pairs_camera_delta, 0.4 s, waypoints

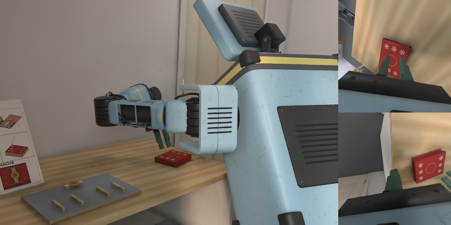R 143 129 1460, -19 98 -3, -53 -13 -84, 0. L -18 134 1357, 29 96 -4, -78 26 57, 26. Base. Camera 450, 4 -98 -18

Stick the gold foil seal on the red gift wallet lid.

R: position x=+5 y=-2 z=+0 rotation rx=+0.8 ry=+0.1 rz=-0.9 grip=+1 | L: position x=-77 y=+12 z=-85 rotation rx=+3.6 ry=+2.6 rz=+5.4 grip=+28 | base forward=+0 left=+0 turn_left=+0.0
